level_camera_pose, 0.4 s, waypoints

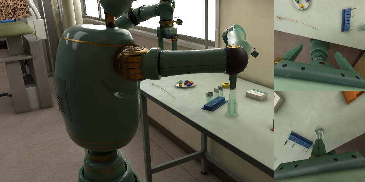R 373 437 1219, 0 100 0, 6 0 -100, 0. L 124 322 1426, 0 100 0, 43 0 -90, 110. Camera 577, -3 33 94, 100 7 0
R593609555500600500506500400000 L531581607500600500543500410110

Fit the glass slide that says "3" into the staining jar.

R593612555500600500504500400000
